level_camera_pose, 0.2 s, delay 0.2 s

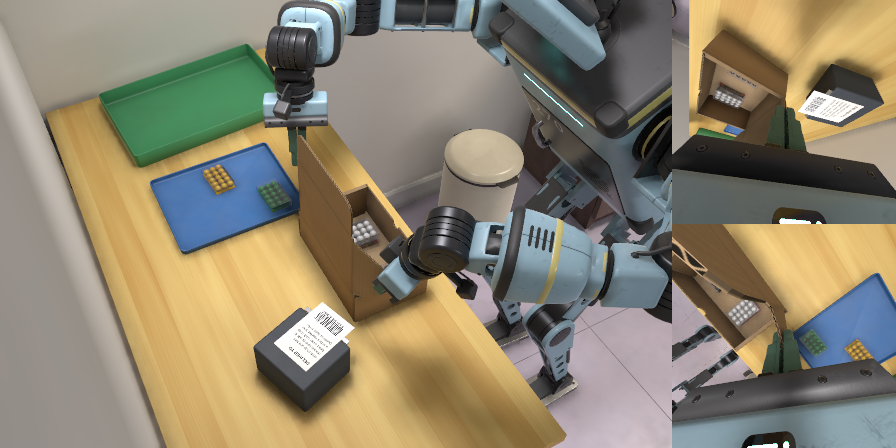R -79 904 955, 1 96 -27, -100 0 -3, 2. L 66 931 685, -37 88 29, -62 -1 -79, 2. Base. Camera 1086, -1 75 66, 100 1 0
R480726489501596473400500497002 L516733421463588529438499421002 B500500500

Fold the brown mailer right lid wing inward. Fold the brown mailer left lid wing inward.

R484726488494596474403501525000 L519733426456588517463499407000
